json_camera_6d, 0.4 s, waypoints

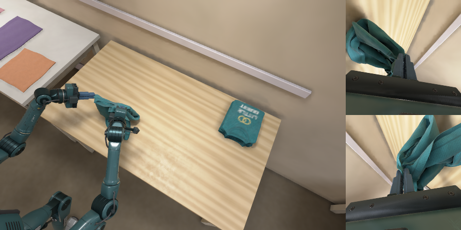R -253 -30 962, -12 -51 85, -30 83 46, 4. L -410 -99 988, 77 -8 64, 31 -82 -48, 4. Base. Camera 1844, 3 -46 -89
{"right": {"position": [-0.253, -0.030, 0.962], "rotation": [0.946, 0.204, 0.252, -0.303, 0.833, 0.463], "gripper": 0.004}, "left": {"position": [-0.410, -0.099, 0.988], "rotation": [-0.564, -0.561, 0.606, 0.306, -0.824, -0.477], "gripper": 0.004}, "base": [0.000, 0.000, 0.000]}

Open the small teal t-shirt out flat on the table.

{"right": {"position": [-0.222, -0.079, 1.002], "rotation": [0.966, 0.141, 0.216, -0.243, 0.778, 0.579], "gripper": 0.000}, "left": {"position": [-0.377, -0.148, 1.026], "rotation": [-0.548, -0.616, 0.566, 0.244, -0.765, -0.596], "gripper": 0.006}, "base": [0.000, 0.000, 0.000]}
